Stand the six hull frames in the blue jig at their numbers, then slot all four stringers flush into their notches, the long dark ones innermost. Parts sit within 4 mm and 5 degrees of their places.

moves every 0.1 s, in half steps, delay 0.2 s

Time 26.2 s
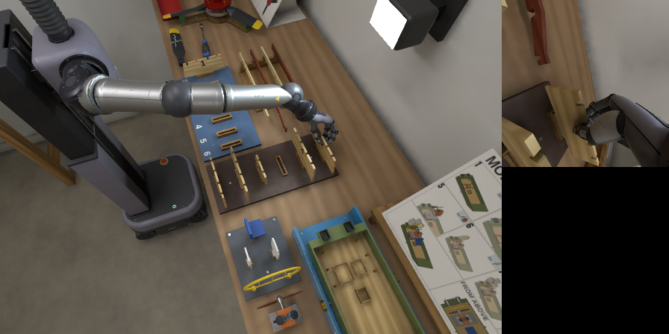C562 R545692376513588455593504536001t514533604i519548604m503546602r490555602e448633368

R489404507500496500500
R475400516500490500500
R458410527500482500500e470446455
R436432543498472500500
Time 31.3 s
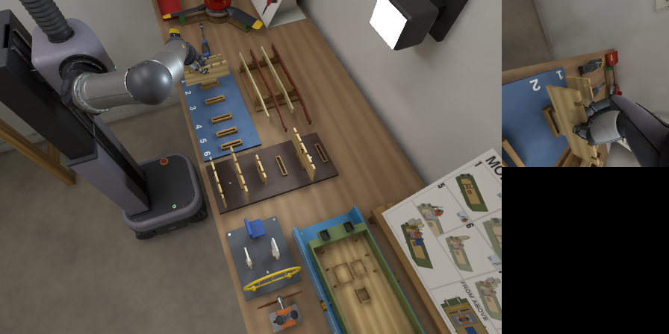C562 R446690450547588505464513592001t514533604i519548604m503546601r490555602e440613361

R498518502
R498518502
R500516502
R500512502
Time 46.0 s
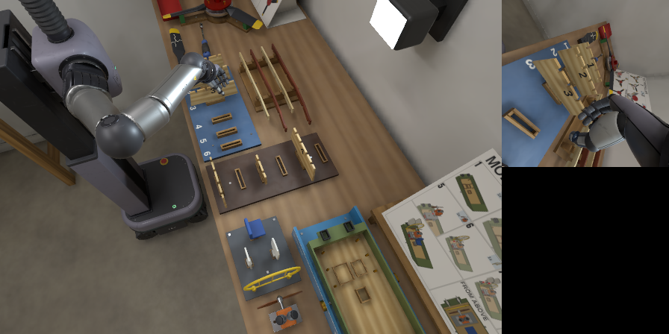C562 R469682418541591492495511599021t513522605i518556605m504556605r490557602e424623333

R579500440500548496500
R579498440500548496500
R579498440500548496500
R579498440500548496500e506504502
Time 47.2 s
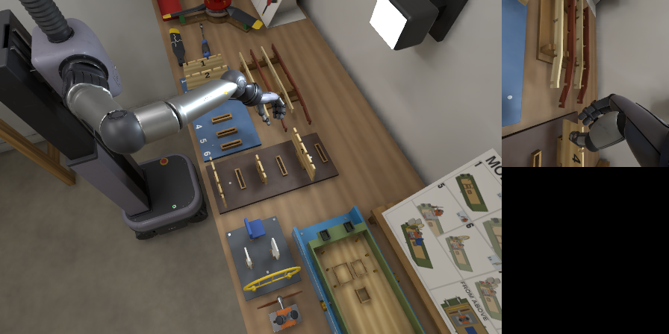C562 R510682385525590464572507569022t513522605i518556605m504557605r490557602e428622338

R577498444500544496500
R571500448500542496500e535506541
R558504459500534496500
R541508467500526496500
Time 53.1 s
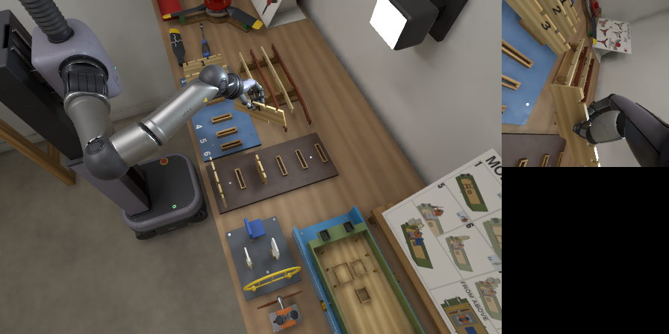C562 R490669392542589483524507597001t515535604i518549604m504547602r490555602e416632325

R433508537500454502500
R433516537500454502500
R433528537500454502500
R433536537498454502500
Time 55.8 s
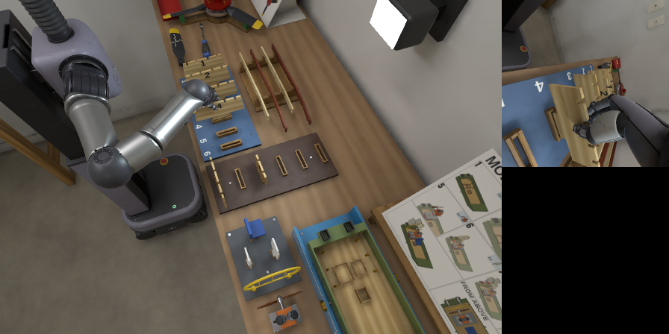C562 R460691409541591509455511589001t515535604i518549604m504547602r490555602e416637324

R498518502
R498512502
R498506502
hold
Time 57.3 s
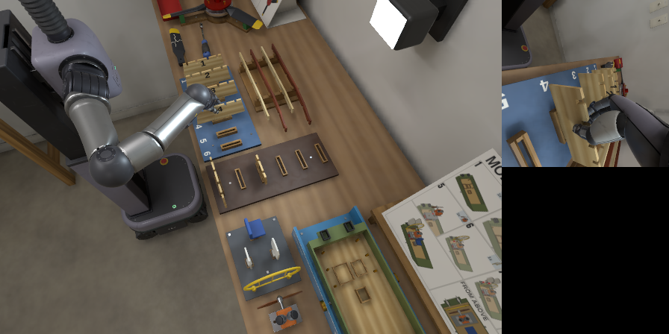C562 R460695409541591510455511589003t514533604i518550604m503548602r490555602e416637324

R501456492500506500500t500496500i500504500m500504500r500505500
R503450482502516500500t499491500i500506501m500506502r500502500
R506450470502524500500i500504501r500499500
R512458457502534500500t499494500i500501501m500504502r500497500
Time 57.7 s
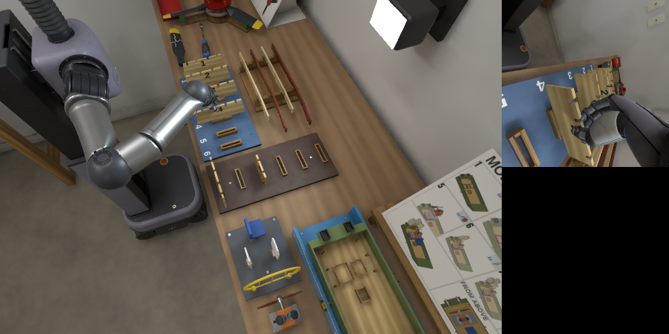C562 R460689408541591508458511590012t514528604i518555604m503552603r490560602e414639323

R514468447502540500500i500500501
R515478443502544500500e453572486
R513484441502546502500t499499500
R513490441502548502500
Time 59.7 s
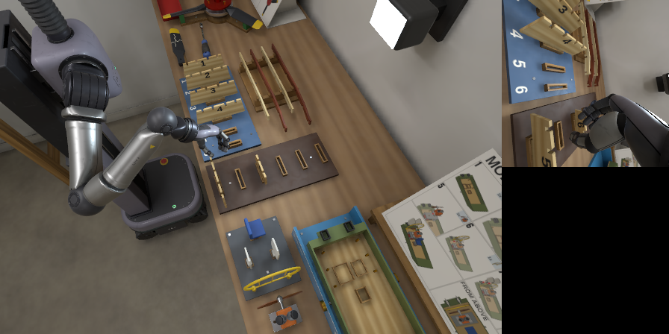C562 R464682358521593469578503562022t513522604i518556605m503557606r490557602e383674321

R494510455502540500500
R493512465500532500500
R494514475500524500500
R497514488
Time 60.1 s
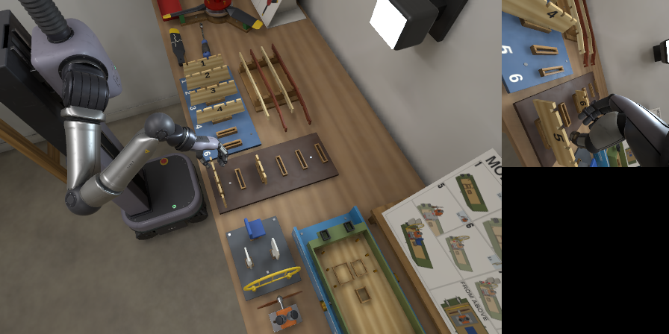C562 R463684350512593467591503542022t513522604i518556605m503557606r490557602e380676322

R498514494
R500510500500502500500
R500506502
hold
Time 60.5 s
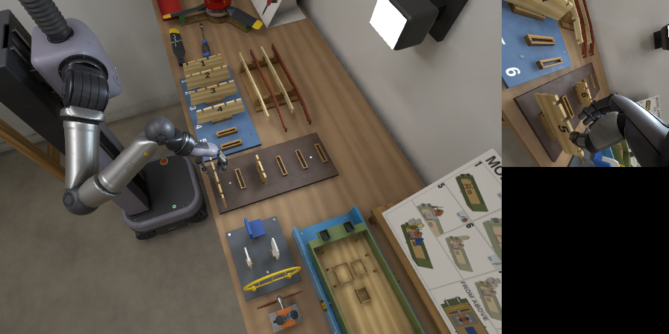C562 R462687347510593466593503536022t513522604i518556605m503557606r490557602e378677322

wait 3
R502504502
R502512502
R502524502
R500534502
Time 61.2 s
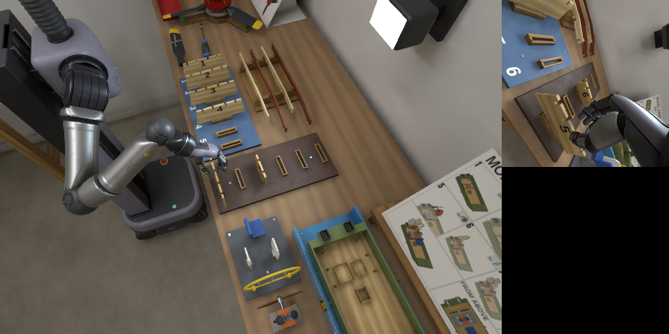C562 R463687348510593466593503536022t513522604i518556605m503557606r490557602e378677322

R502540502498500500500
R502540502e485512507
R502534502e489512507
R500524502
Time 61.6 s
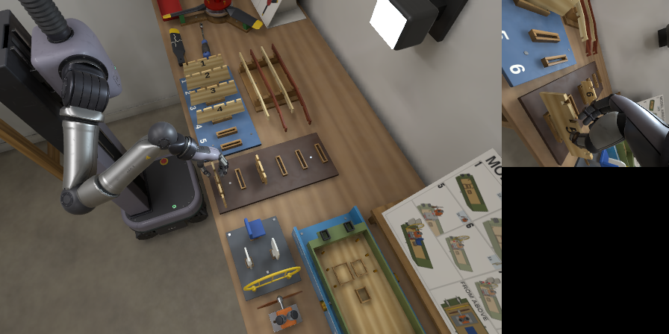C562 R463693348510593466593503536022t513522604i518556605m503557606r490557602e375678323

R500512502
hold
hold
hold
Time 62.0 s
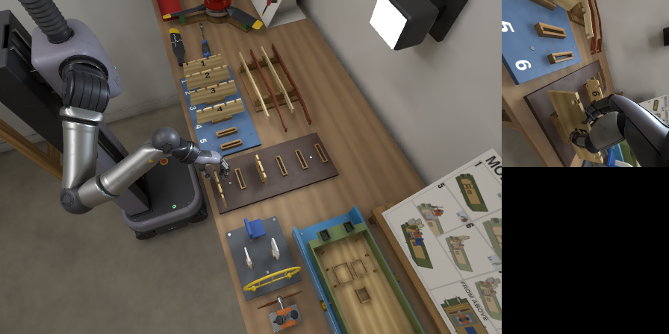C562 R463697348510593465593503536022t513522604i518556605m503557606r490557602e374679324

hold
hold
R502498504
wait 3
Rt501505500i500497500m500496500r500498500
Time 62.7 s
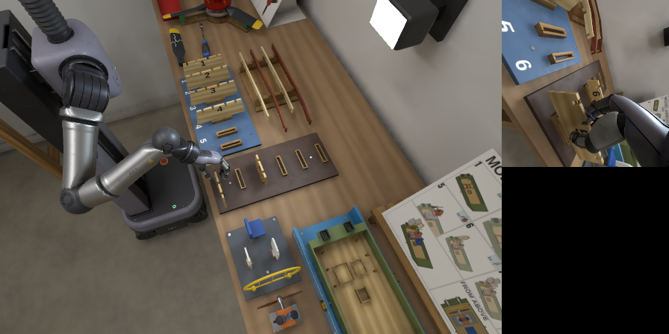C562 R463697348510593465593503536022t513522604i518556605m503557606r490557602e374679324

Rt500506500i500494498m500494498
Rt500507500i500494499m500494498
Rt501507499i500494498m500494497
Rt501508499i500494498m500494497
Rt501508498i500494498m500494497
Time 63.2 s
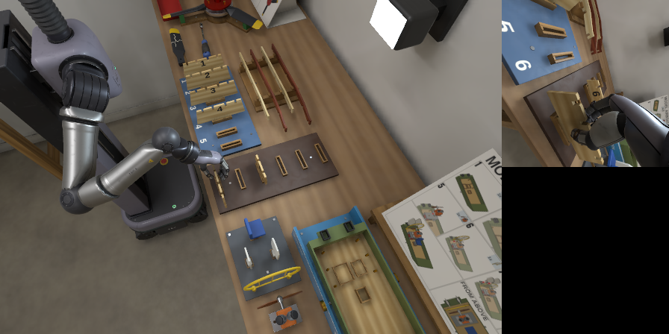C562 R463697348510593465593503536010t513528604i518551604m503551604r490555602e374679324

Rt501508498i500495498m500495497
Rt501509498i499494498m501495497
Rt500510497m501495497
Rt500511497
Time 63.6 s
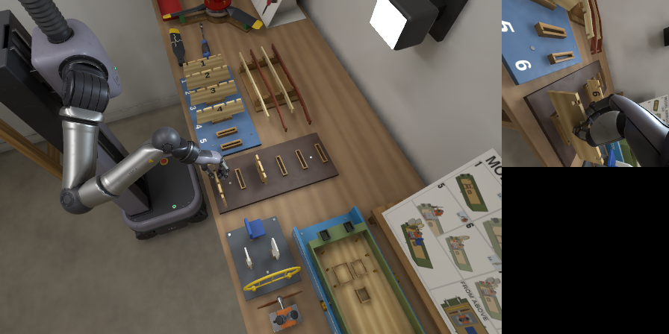C562 R463697348510593465593503536002t514532604i518547603m503547601r490555602e374679324

Rt500512496
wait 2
R502496502
R500488502
R500470502
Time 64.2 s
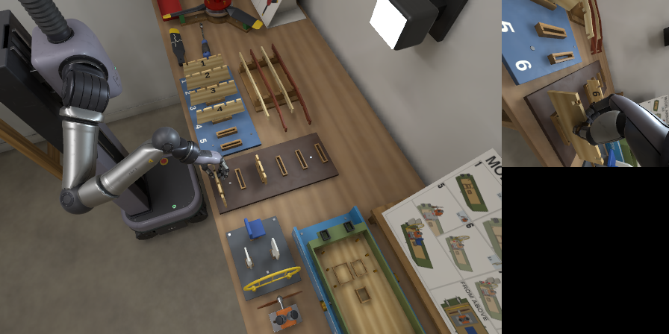C562 R463697348510593465593503536001t513533604i517547603m504546601r490555602e374679324

R500452502
R502428502
R502410504500498500500e543478487
R501404510500492500500e549476488
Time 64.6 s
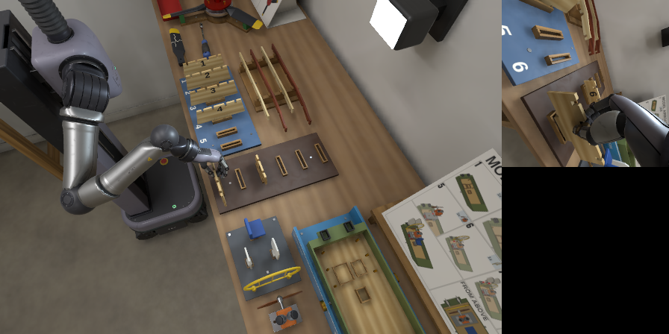C562 R463692348510593465593503536001t513533604i517547603m504546601r490555602e377677322

R499410518500484502500e549474488
R500430526498474502500
R499452532498466502500
R499472538498460500500
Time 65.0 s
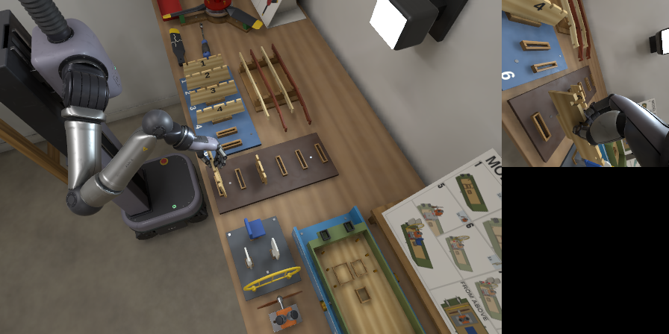C562 R463676349512593466591503542001t513533604i517547603m504546601r490555602e385673320

R499484542500456500500
R500492544500456500500
R500496544500454502500
R501500542498454502500
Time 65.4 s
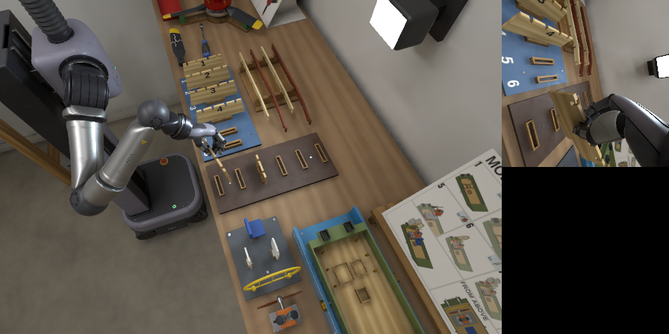C562 R463671356519593469579504562001t513533604i517547603m504546601r490555602e388671320

R501500542498454502500
R501500542498454500500
R500498544500454500500e518490499
R501498542500456500500e522490502
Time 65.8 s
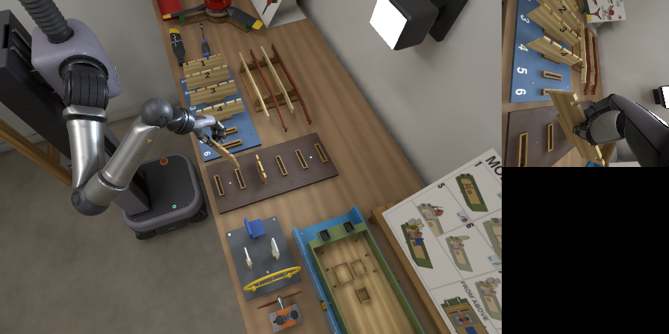C562 R464671363526593474559506581001t513533604i517547603m504546601r490555602e390669319

R501498542500456502500e524488500
R501500542498454502500
R501502542498454502500
R500504544498454500500
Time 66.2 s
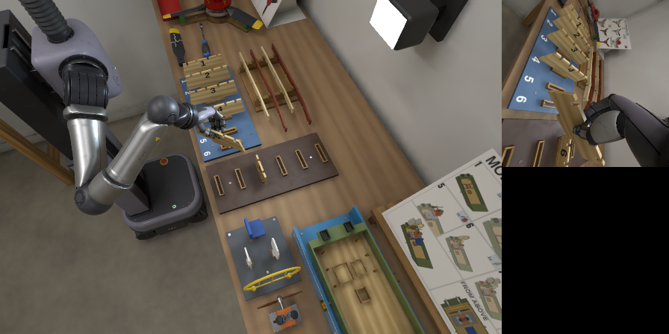C562 R464671370532593482535506593001t513533604i517547603m504546601r490555602e394666319

R501508542500456500500
R500516544500454500500
R501524542500454502500
R500530544498454502500
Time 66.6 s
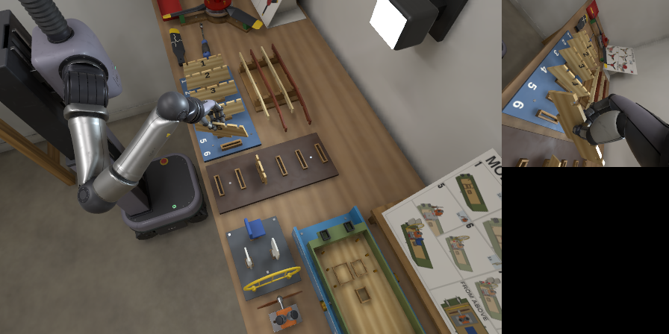C562 R464672377535593490509507599001t513533604i517547603m504546601r490555602e398662319

R500536544498456502500
R502538546500458500500
R502542546500460500500
R503544542500468500500
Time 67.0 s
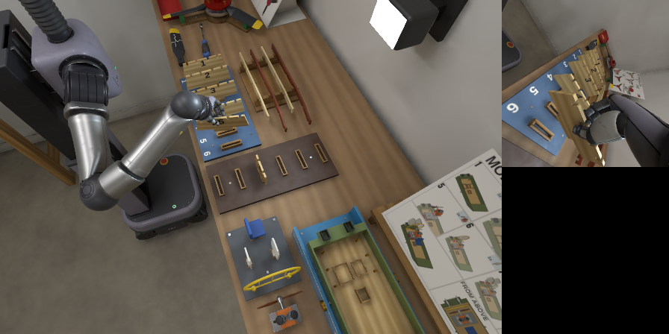C562 R464678385536593499482508598001t513533604i517547603m504546601r490555602e403656319

R501544538500476500500
R500540528500486500500
R498532520500492500500
R499524512
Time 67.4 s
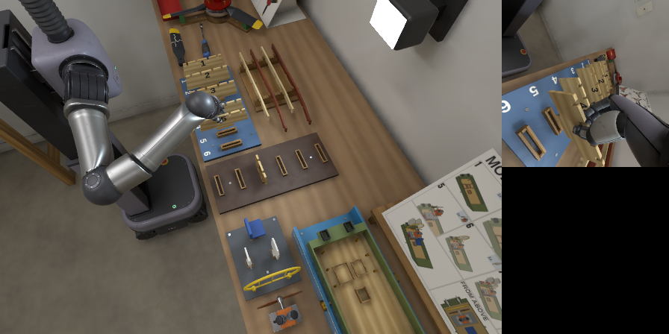C562 R465685392535593505464508593001t513533604i517547603m504546601r490555602e407649320

R500514506
hold
R498502502
R498500502
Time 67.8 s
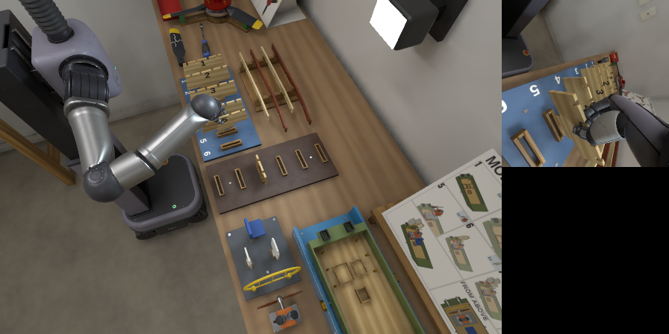C562 R465690394535593506462508592001t513533604i517547603m504546601r490555602e408648320

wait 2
R500502502496500500500
R498504504492502499500
R498510504488504499500
R498514506488504499500
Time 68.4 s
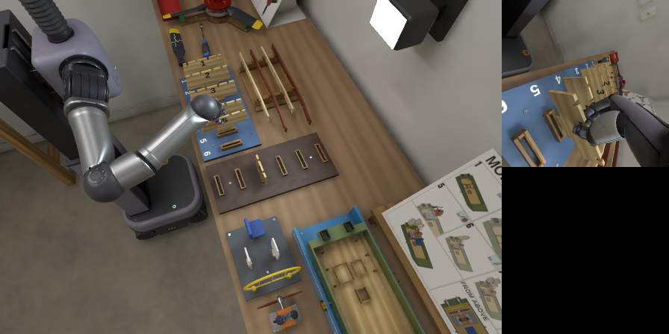C562 R465690394535593505462509592001t513533604i517547603m504546601r490555602e409647320

R498516504490504499500
R498516504
R498516502
R498516502498500500500
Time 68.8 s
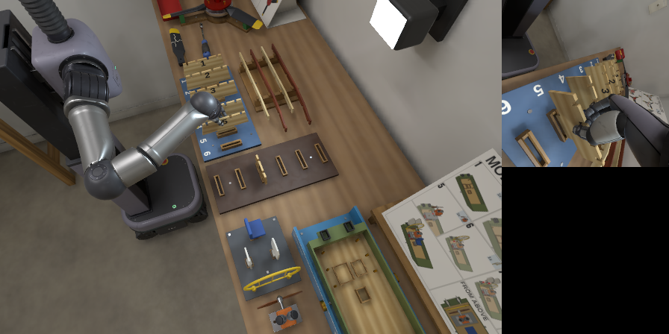C562 R465693394536593498464515592001t513533604i517547603m504546601r490555602e410645321

R500518502
R500518502
R500516502
R500512502
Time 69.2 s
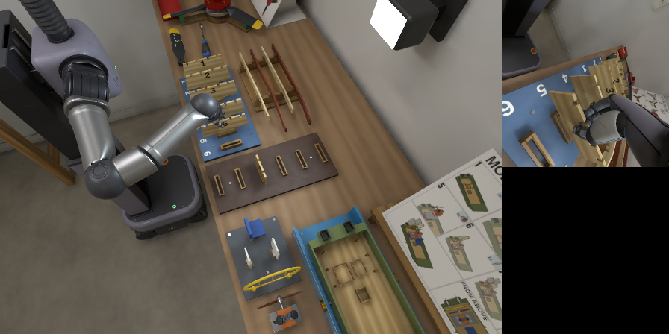C562 R465696394536593497464516592001t513533604i517547603m504546601r490555602e411645321

hold
hold
hold
hold
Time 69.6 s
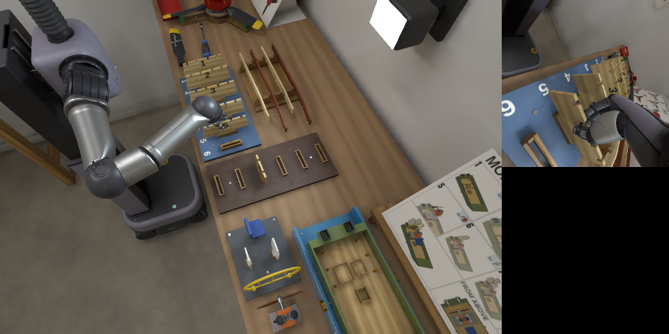C562 R465697394536593497464516592001t513533604i517547603m504546601r490555602e411645321

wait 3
Rt500506498i500497499m500498499
R500502502t501500500i500499500m500499500
R500496502t500499500i500502500m500502500r500502500
R500486500t500498500i500503500m500503500r500503500
R500468500500502500500t500497499i500504500m500504500r500505500
R502452500500504498500t500492500i500506501m500507502
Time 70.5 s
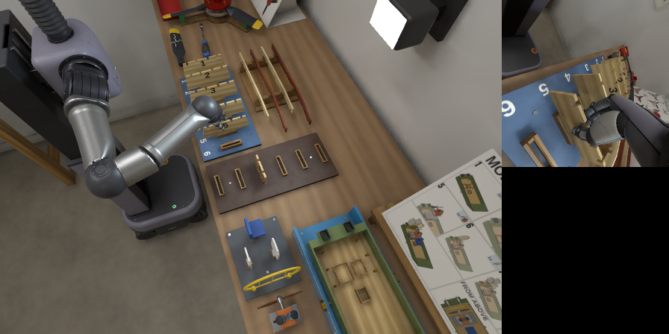C562 R465697394536593497464516592005t513531605i517549603m504548601r490557602e411645321

R504444496500510498500i500506501m500506503r500501500
R511444491500516498500i500503501m500504503r500497500
R518452481502526498500i500502501m500503502r500497500
R524462476502534498500
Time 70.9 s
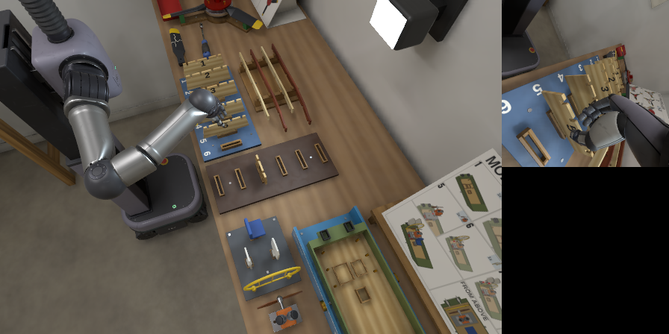C562 R466689393536593496469516594018t513524605i517555604m504554604r490559602e410646320

R527472470502540496500
R529478470502544496500m499501501
R531484468502544496500
R531488468502546496500
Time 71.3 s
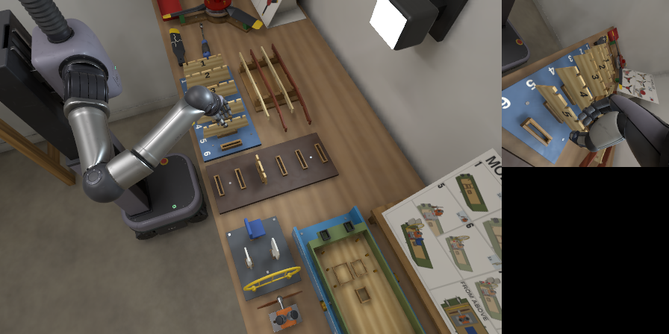C562 R470683388536593489490515598021t513523605i517556605m504556605r490557602e407649319

R531494468502546496500
R531496468502546496500
R531498468502544496500i500501500
R533500469500544494500
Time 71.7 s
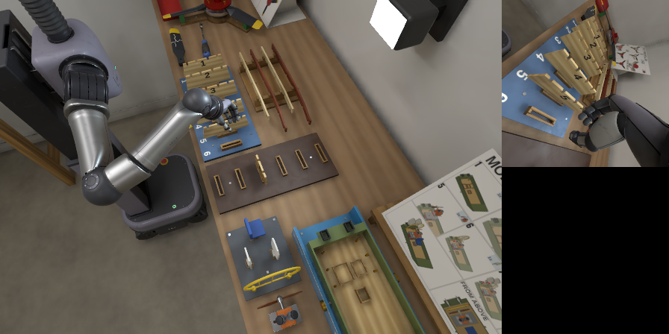C562 R475682382534592481517513598021t513523605i517556605m503557605r490557602e405652319

R533500469500544494500
R531498468502546494500
R531498466502546496500
R531498466502544496500
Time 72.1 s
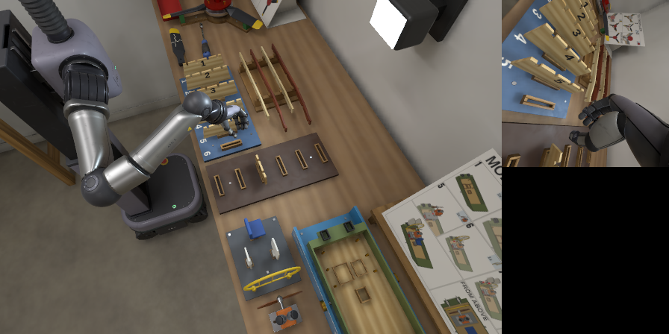C562 R481682376531591474543512590021t513523605i518557605m503557605r490557602e405652319

R531502466502544496500
R533504469502544496500
R531510468502546496500
R533514469500546494500
